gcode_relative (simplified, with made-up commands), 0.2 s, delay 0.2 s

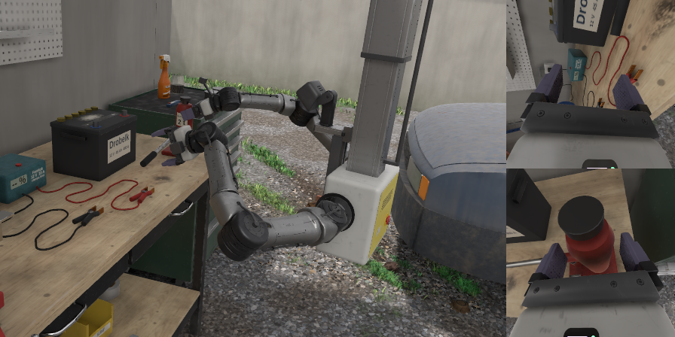R 713 13 1058, 86 26 -43, 29 -96 0, 88. L 521 427 1053, 93 8 -37, -36 -12 -93, 83. Base. Camera -334 1570 1514, 41 -85 -33, -88 -46 10

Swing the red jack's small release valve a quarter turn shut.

T1 G91 G1 X-18.8 Y0.5 Z-18.2 A1.6 B-3.6 C6.7 S47.6
T2 G91 G1 X8.4 Y-15.5 Z-7.3 A0.0 B0.0 C0.0 S60.0
